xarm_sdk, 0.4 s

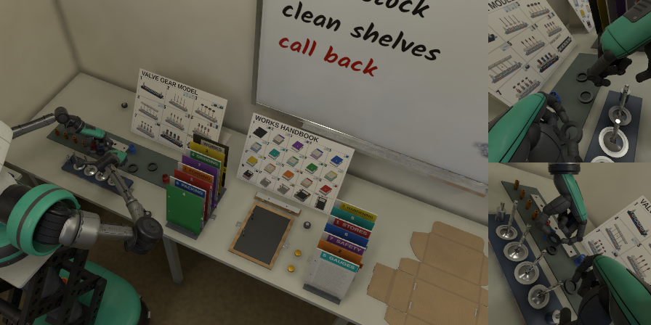R 442 -39 103, 0 1 -100, 85 52 1, 27, tips 16 18 107, 16 76 108, 7 44 74, -10 40 66, -22 39 60. L 491 78 86, -27 -22 -94, -76 65 7, 19, tips 17 -23 107, 17 -69 108, 7 -45 64, -10 -42 57, -22 -41 52. Base. Camera -273 -937 1576, 54 25 -80, 46 -89 3
right.set_servo_cartesian([441.6, -39.0, 102.5, 179.6, -0.4, 121.5])
right.set_gripper_position(239)
right.move_thumb(15.8, 17.7, 106.9)
right.move_index(16.2, 75.6, 107.6)
right.move_middle(6.5, 44.0, 74.3)
right.move_ring(-9.7, 40.1, 65.9)
right.move_little(-21.6, 38.9, 59.5)
left.set_servo_cartesian([491.3, 77.5, 86.4, 175.8, -20.3, -128.9])
left.set_gripper_position(169)
left.move_thumb(16.8, -23.0, 106.7)
left.move_index(16.9, -69.3, 108.0)
left.move_middle(6.7, -44.9, 64.1)
left.move_ring(-10.3, -42.0, 57.1)
left.move_little(-21.6, -41.1, 52.2)
base.move(0.0, 0.0, 0.0)

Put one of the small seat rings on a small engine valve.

right.set_servo_cartesian([441.6, -39.0, 102.4, 179.6, -0.4, 121.5])
right.set_gripper_position(245)
right.move_index(16.1, 75.7, 107.6)
right.move_middle(6.6, 44.0, 74.5)
right.move_ring(-9.7, 39.6, 65.6)
right.move_little(-21.4, 38.9, 59.6)
left.set_servo_cartesian([448.9, 127.9, 153.3, 175.8, -20.7, -124.9])
left.set_gripper_position(37)
left.move_thumb(16.5, -25.7, 104.9)
left.move_index(17.6, -63.7, 106.0)
left.move_middle(6.7, -44.8, 63.3)
left.move_ring(-10.2, -42.9, 56.1)
left.move_little(-21.6, -42.1, 51.3)
base.move(0.1, 0.1, 0.0)
